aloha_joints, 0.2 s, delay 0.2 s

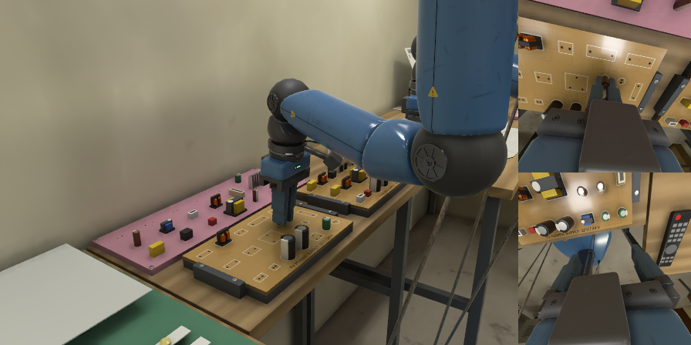R joints 13 -32 137 0 -105 -13, 231 -250 93, 0 0 -100, 0 -100 0, 94. L joints -20 -12 112 -2 -95 20, 362 120 29, 9 0 -100, 0 -100 0, 11. Torso joints 744. Camera -67 723 382, 59 -74 -34, -79 -61 -4
[-0.351, -0.211, 1.956, -0.029, -1.664, 0.351, 0.12, 0.226, -0.562, 2.399, 0.000, -1.836, -0.226, 1.00, 0.744]

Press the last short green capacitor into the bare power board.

[-0.355, -0.207, 1.956, -0.035, -1.670, 0.354, 0.29, 0.226, -0.562, 2.397, 0.000, -1.836, -0.226, 1.00, 0.744]
